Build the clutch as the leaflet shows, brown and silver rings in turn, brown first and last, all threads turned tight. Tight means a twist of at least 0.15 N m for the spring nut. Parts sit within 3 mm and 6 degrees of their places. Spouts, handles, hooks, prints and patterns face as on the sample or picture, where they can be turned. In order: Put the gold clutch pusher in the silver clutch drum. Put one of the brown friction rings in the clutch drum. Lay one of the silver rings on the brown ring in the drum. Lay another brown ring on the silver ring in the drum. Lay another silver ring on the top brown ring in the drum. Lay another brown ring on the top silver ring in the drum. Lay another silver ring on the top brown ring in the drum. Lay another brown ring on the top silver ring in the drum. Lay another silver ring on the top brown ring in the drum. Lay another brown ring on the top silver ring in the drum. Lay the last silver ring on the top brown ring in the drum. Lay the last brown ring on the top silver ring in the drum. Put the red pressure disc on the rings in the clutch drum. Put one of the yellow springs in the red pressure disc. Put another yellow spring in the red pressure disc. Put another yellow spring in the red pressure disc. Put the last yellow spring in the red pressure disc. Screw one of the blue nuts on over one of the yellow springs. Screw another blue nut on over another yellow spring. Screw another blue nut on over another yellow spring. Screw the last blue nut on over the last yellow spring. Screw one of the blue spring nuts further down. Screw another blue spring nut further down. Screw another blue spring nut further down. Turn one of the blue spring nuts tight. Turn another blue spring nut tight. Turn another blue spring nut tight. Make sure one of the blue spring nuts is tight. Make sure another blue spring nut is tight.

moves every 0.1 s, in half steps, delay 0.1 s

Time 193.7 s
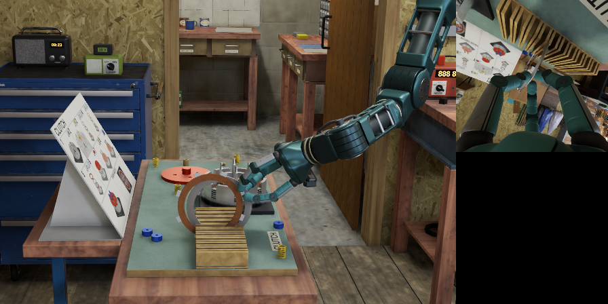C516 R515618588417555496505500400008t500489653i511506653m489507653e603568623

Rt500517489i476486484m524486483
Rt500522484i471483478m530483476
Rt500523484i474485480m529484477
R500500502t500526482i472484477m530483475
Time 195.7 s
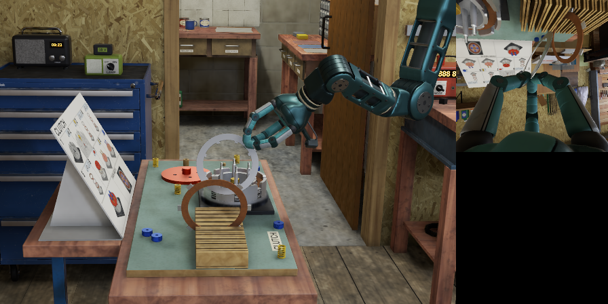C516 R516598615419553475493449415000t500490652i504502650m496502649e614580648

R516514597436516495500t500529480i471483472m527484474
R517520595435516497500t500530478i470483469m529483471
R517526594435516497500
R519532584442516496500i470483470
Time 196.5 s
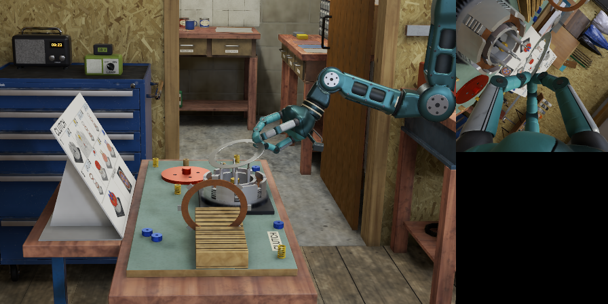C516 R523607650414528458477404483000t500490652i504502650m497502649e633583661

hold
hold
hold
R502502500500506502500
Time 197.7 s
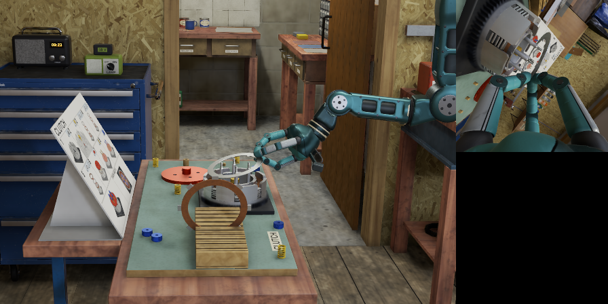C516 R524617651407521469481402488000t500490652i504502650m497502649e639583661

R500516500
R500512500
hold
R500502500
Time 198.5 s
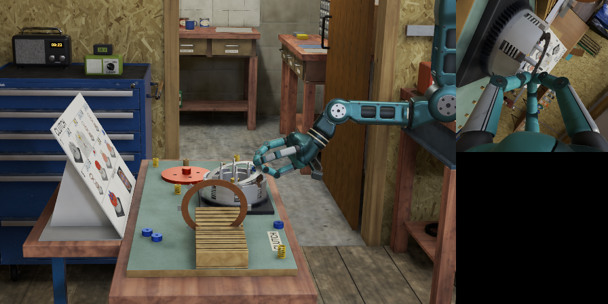C516 R523622651407522469481402488000t500490652i504502650m496502649e639583661

R502490500506498483500t500501500
R507492504509494475500t500501499i500500499m500500499
R511494506510494470500t500500499i501500499m499500499
R511500508511494468500t500492499i508505500m492505501
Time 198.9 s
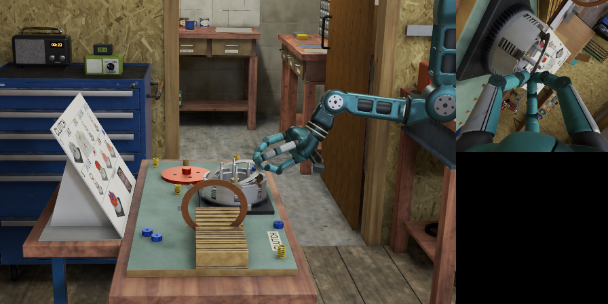C516 R524620651411533468471406484002t500487653i507504651m494504650e636583661

R507504506511494468500t500496500i504502501m496502502
R504508503509494467500t500492500i508505501m492505502
R502510502509494467500t500497501
R496516499510494470500t500492500i510506501m490506501
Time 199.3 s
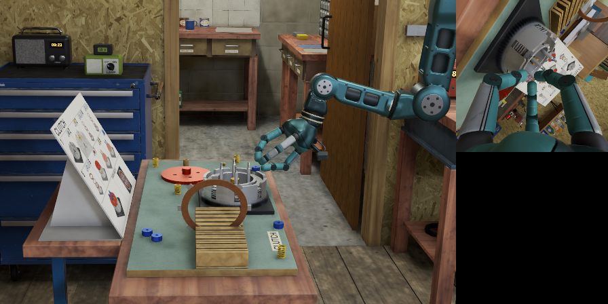C516 R526621653423555468451416476014t500482652i512507651m488507651e628583662

R494520499510494471500t500498500i505503501m495503501
R492522498507496477500t500494500i507504501m492505501
R495522497505496485500t500496500i505503500
R496520497502498492500m495503500
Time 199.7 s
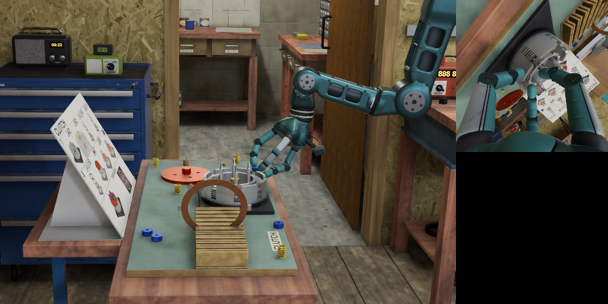C516 R526626653436571469436429469030t500476652i520511652m480511652e617581662

R500518498
R500512500
R500508500
hold
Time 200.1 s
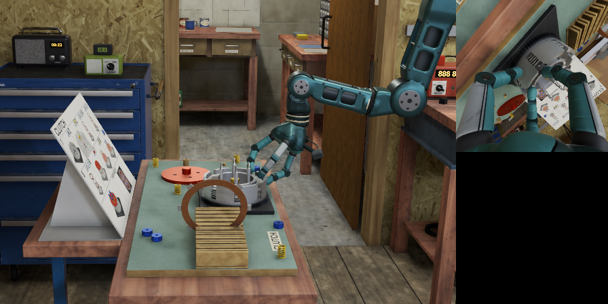C516 R525629652439573469434432468039t500472652i524514652m476514652e615581662

hold
hold
R502494500500500502500
R504486501497500505500
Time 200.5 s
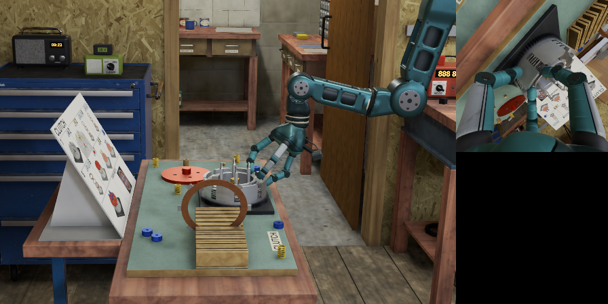C516 R525630652439573469434432468039t500472652i524514652m476514652e615581662

R511472496492506509500
R517460485487512512500t500502500i498499500m502499500
R523450466481524510500t500508500i494496500m507496500
R524448446474534509500t500506500i495497500m505497500
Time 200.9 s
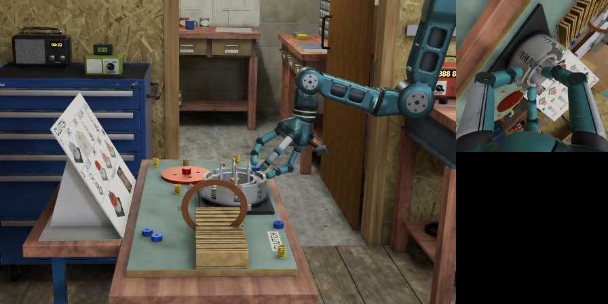C516 R528623650433567469437426476038t500473652i523514652m476514652e619582662

R516452424466544505500t500508497i490494496m511494496
R506460405461552500500t500501500i499500500m501499500
R496468393458558495500t500503501i497499501m503498501
R489474387458558493500t500501502
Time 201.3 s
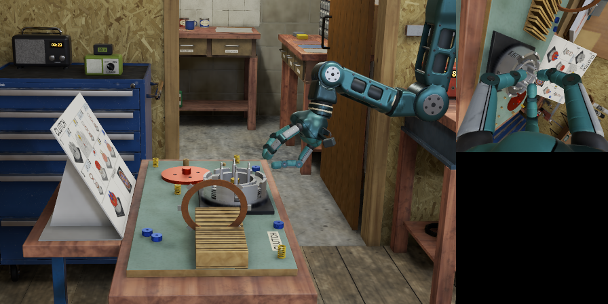C516 R530613634422559478438423516022t500480651i517510651m484509651e627583660

R485478385457558493500t500503501i498499501m502499501
R484482382457560491500t500509496i490494495m511494495
R480482381455560491500t500520490i477487485m524486485
R478482383455558491500t500499500i500500501m500500501
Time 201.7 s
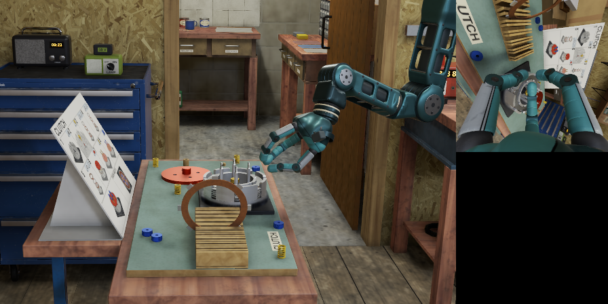C516 R527609610420559495451438561010t500486651i512507650m489507651e622582655

R472488388455556491500m493504504
R467494393457554491500t500492504
R464502409463548492500m495503502
R462508427469538493500
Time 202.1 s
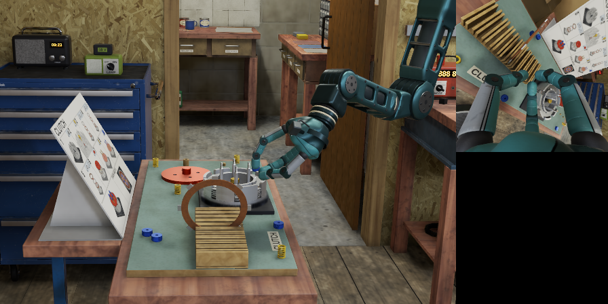C516 R522607588424565507479465591015t500483652i514508652m487508652e612578643

R467512452476526497500
R475510472486516499500
R486506491494508499500
hold
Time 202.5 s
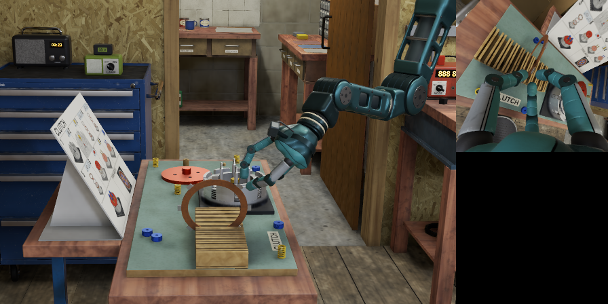C516 R516609579428568511494478597017t500483652i514508653m486508653e605574634

hold
hold
R498502502
R495504503
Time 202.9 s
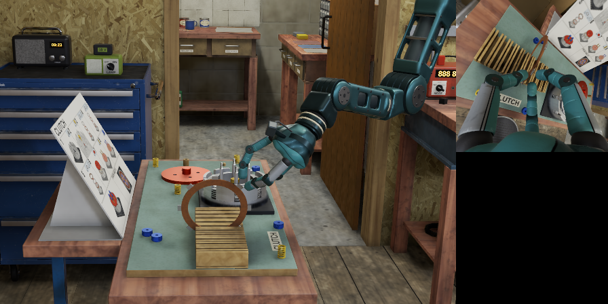C516 R516609579428569511495479598017t500483652i514508653m486508653e605573634

R489508504
R485510505
R482514506
R480516506
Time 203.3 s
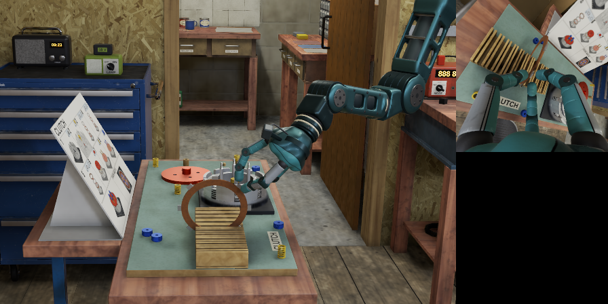C516 R513611580428569511495479598017t500483652i514508653m486508653e604573634

R481518504
R481516502t500503500i497498500m503499500
R487512501t500505500i495497500m504497500
R491506502t500505500
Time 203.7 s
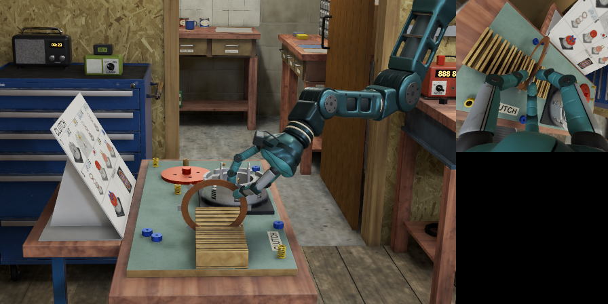C516 R509615580428569511495479598014t500485652i513508653m486508653e601572633

Rt500505500i495497500m505497500
Rt500505500i495497500m505497500
Rt500500499i495497500m505497500
Rt500506497i492495495m507496496
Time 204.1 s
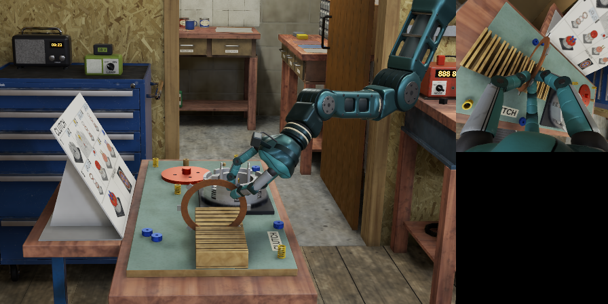C516 R509615581428569511495479598005t500489653i509505654m491505653e600571633

Rt500519489i478487483m521488484
Rt500530480i468481469m531482470
Rt500532477i466480466m533480467
hold
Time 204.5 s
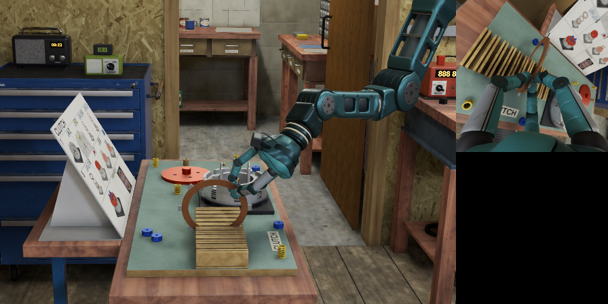C516 R509615581428569511495479598000t500490652i505503651m494503651e601571633

R500498500m532481469
R500492500t500530478
R500484498
R500472498
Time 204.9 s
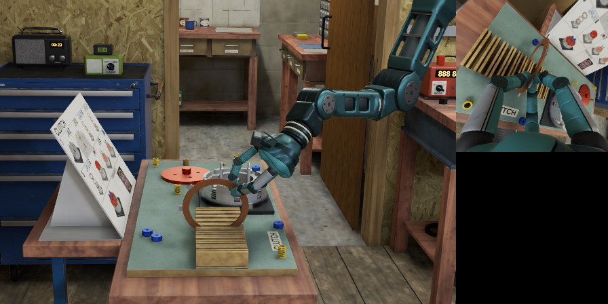C516 R509614581428569511495479598000t500490652i505503651m495503651e600571633

R500458498502498502500
R505444505507494504500i468480467m531481469
R510438519515490507500i466480466m533481467
R516442542526482512500
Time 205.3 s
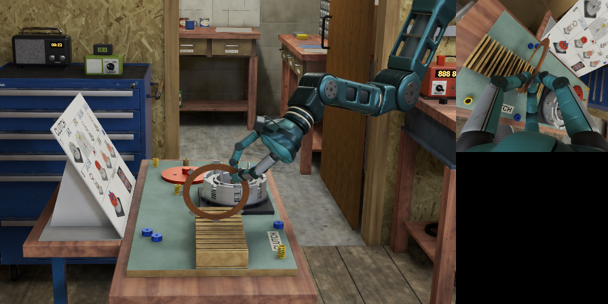C516 R509605581427567511492476597000t500490652i505503651m495503651e601571633

R521452566536472514500
R527474587544466515500
R528492600549464519500
R527508606553462519500
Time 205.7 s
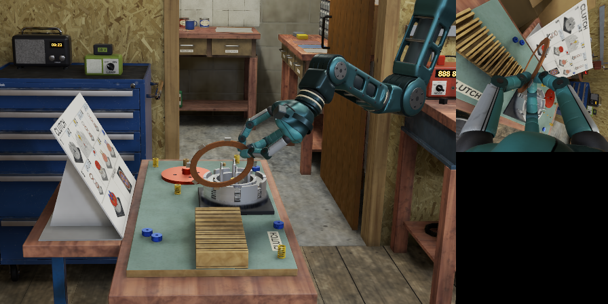C516 R514597595418556511477450584000t500490652i505503651m495503651e606575639

R523514605552462517500
R523520607552462515500
R522522611554462515500
R521524615554462515500
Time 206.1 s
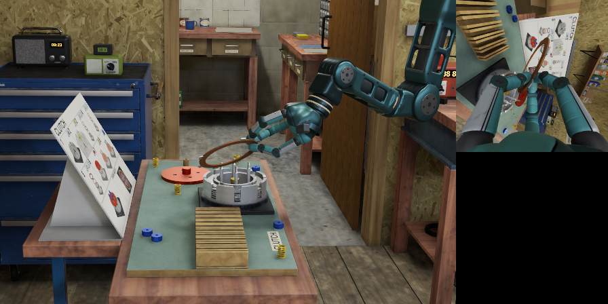C516 R519599617410542505466421551000t500490652i505503651m495503651e618581652

R519526612554464513500
R516530601549468512500
R513534584541472511500
R508528557529482506500
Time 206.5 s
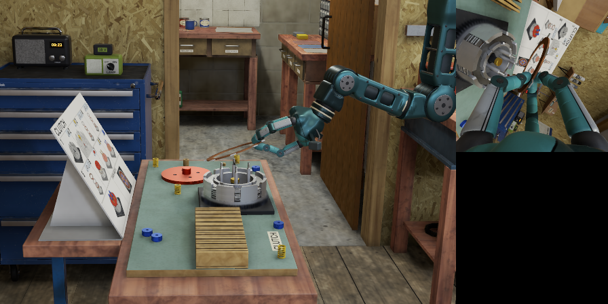C516 R522605639406534495466407511000t500490652i505503651m495503651e631583660

R505520534520490504500
R501510515510496502500
hold
hold
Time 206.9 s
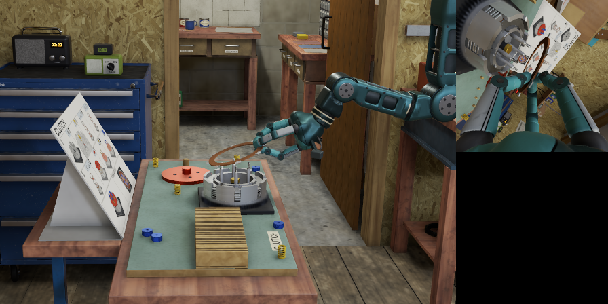C516 R523609646406532492468405498000t500490652i505503651m495503651e636583661

hold
R500504500
R500510500500500502500
R500522500
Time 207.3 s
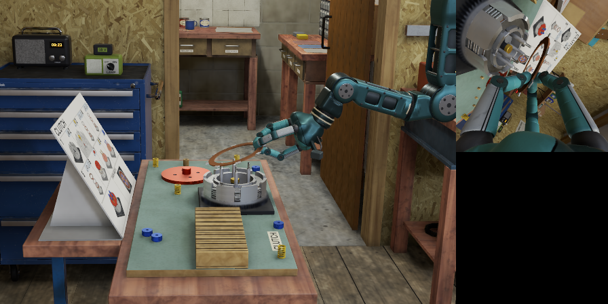C516 R523609646406532492468405498000t500490652i505503651m495503651e636583661

R500530500499498504500
R500536500499498506500
R500536500
R498532500499500504500
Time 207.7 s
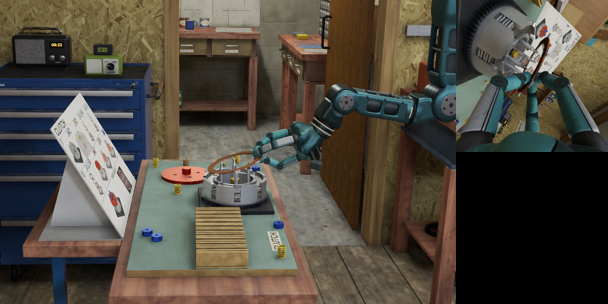C516 R523616646405529491471404498000t500490652i505503651m495503651e638583662

R498528500
R498522500
R500514500
R500508500
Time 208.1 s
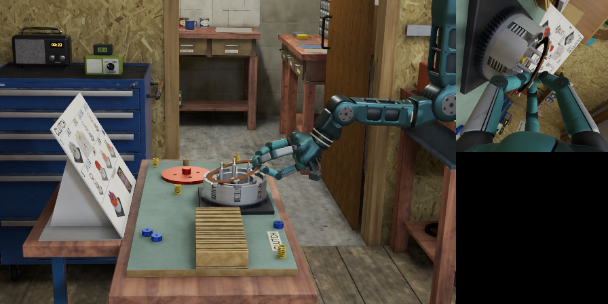C516 R523621645404528491472404498000t500490652i505503651m495503651e638583662

R500504500
hold
Rt500524485i473484476m526485477
R498496500t500509496i490494494m510494494
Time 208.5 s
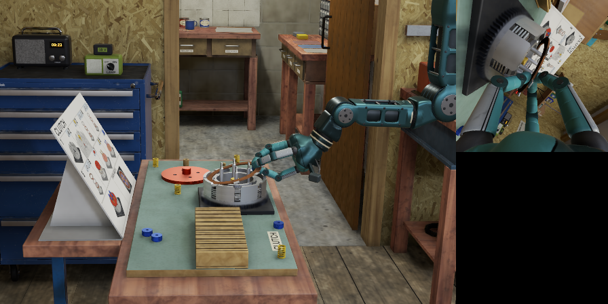C516 R523622645404528491472404498000t500490652i505503651m495503651e638583662

R498492500t500499500i501500500m499500500
R500490500502500492500t500499500
R504492501502500482500t500501499i499499499m501499499
R506494501503500476500t500502499i499500499m501500499
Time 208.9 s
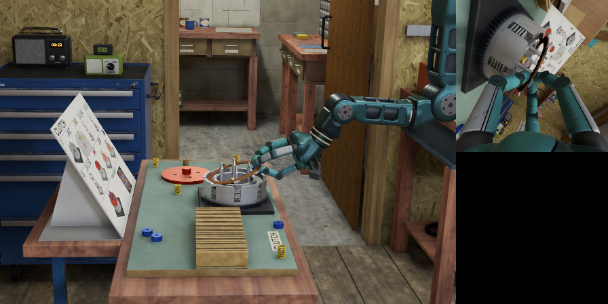C516 R523620646405532491469405498003t500487653i507504652m493504651e637583662

R514498503504500472500t500500498i501501499m499501499
R522502503502500470500t500493499i508505500m493504500
R526508501502500470500t500497499i504502500m497502500
R518510502502500470500t500492500i508505501m492504501
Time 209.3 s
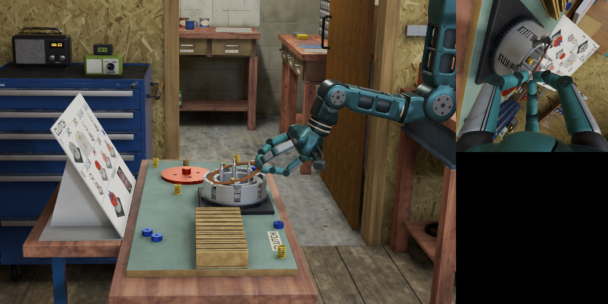C516 R526621646414550492450413496010t500484652i511506651m490506651e633583661

R506510499504498470500t500496500i505503501m495503501
R496514499504498472500t500491500i509505500m491505501
R492520500501500474500t500498501i504502501m495503501
R492522500501502478500t500494500i507504500m492504500
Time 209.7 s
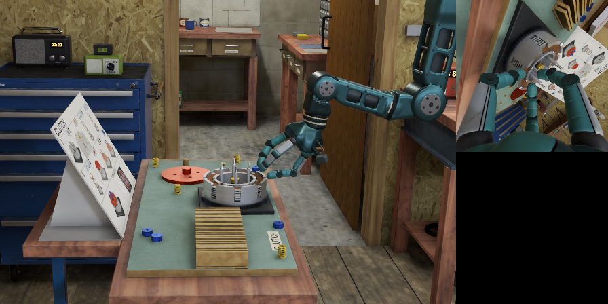C516 R528624646425566493434425493026t500476652i518510652m483510652e625583659

R494522499501500484500t500496500i506503500m494503500
R498520500t500496500
R500516500
R500512500
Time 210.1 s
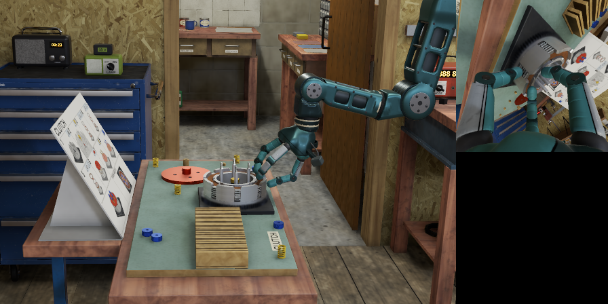C516 R527629646432573493427432493039t500472652i524514652m476514652e618582658

R500508500
hold
hold
hold
R502494500500500502500
